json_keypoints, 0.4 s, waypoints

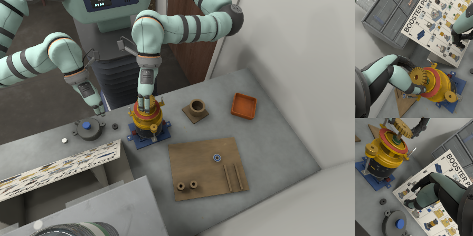R 428 -160 172, 0 0 -100, 99 15 0, 16, tips 13 19 105, 12 60 106, 6 36 62. L 489 -20 236, 0 0 -100, -92 39 0, 47, tips 12 -8 105, 21 -67 105, 5 -68 106. Base. Camera 804 -100 760, -38 25 -89, 40 91 8
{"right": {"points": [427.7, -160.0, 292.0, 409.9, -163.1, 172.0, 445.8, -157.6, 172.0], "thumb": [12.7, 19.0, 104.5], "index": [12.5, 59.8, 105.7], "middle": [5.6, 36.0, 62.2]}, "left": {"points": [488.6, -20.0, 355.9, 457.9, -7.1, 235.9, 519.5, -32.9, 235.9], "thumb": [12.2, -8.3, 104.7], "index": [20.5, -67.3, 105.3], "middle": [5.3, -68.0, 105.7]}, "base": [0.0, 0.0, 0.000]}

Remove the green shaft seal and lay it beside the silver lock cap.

{"right": {"points": [427.6, -161.2, 291.3, 409.5, -164.2, 171.3, 445.8, -158.7, 171.3], "thumb": [12.7, 19.1, 104.5], "index": [12.3, 60.3, 105.7], "middle": [5.6, 36.1, 62.4]}, "left": {"points": [488.8, -20.4, 358.7, 465.1, -10.2, 238.8, 512.5, -30.1, 238.7], "thumb": [14.3, -41.5, 96.6], "index": [18.5, -52.3, 102.3], "middle": [5.3, -51.0, 100.7]}}
